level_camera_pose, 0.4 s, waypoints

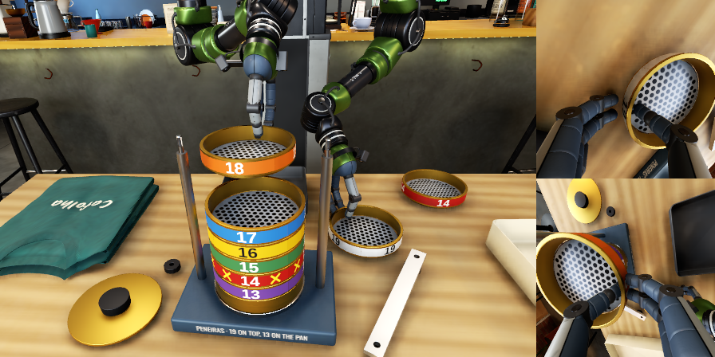R -23 224 592, -6 96 -28, 21 29 93, 0, tips 0 -8 144, 12 6 145, -12 6 146. L 161 459 673, 10 96 -25, 41 -27 -87, 20, tips 0 19 146, 12 -18 146, -12 -18 146. Base. Camera 485, -1 48 88, 100 3 0
R494556398494596472521529593000t500500500i500500500m500500500 L540615418510596475541473413020t500500500i500500500m500500500 B500500500

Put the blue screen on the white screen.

R470567415487595473542530585000t500531478i500476486m500475485 L539608417511596475541473413021
